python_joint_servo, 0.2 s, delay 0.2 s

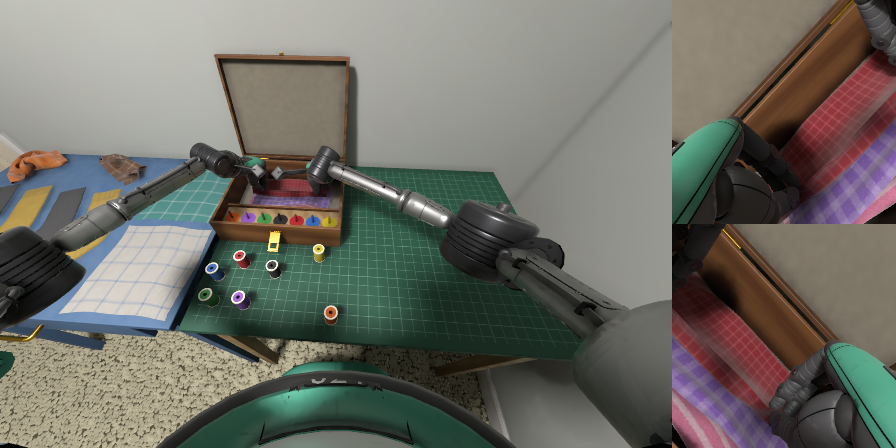R joints 64 4 -73 59 25 -56 52, 628 62 58, 9 1 -100, 98 18 9, 0, tips 15 40 122, 20 53 125, 4 53 124, -12 49 122, -28 51 109. L joints 58 42 -63 73 54 -42 14, 643 235 58, 9 0 -100, -95 29 -9, 0, tips 15 -40 123, 21 -53 126, 4 -52 124, -13 -47 122, -28 -49 109. Torso joints 301. Base. Head 0 48. Camera 108 0 549, 61 0 -79, 0 -100 0
right.servo_j([1.114, 0.066, -1.274, 1.023, 0.430, -0.982, 0.903])
right.gripper.move(0.000)
right.move_thumb(0.015, 0.040, 0.122)
right.move_index(0.020, 0.053, 0.125)
right.move_middle(0.004, 0.053, 0.124)
right.move_ring(-0.012, 0.049, 0.122)
right.move_little(-0.028, 0.051, 0.109)
left.servo_j([1.006, 0.735, -1.095, 1.272, 0.945, -0.742, 0.242])
left.gripper.move(0.000)
left.move_thumb(0.015, -0.040, 0.123)
left.move_index(0.021, -0.053, 0.126)
left.move_middle(0.004, -0.052, 0.124)
left.move_ring(-0.013, -0.047, 0.122)
left.move_little(-0.028, -0.049, 0.109)
torso.move(0.301)
base.move(0.000, 0.000, 0.000)
head.move(0.000, 0.839)

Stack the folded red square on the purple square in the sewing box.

right.servo_j([1.109, 0.063, -1.268, 1.019, 0.458, -0.998, 0.884])
right.gripper.move(0.001)
right.move_thumb(0.016, 0.049, 0.119)
right.move_index(0.020, 0.046, 0.122)
right.move_middle(0.004, 0.052, 0.124)
right.move_little(-0.027, 0.051, 0.109)
left.servo_j([1.006, 0.734, -1.097, 1.268, 0.969, -0.769, 0.230])
left.gripper.move(0.001)
left.move_thumb(0.017, -0.052, 0.119)
left.move_index(0.020, -0.043, 0.123)
left.move_middle(0.004, -0.051, 0.124)
left.move_little(-0.028, -0.050, 0.109)
base.move(0.000, 0.000, 0.001)
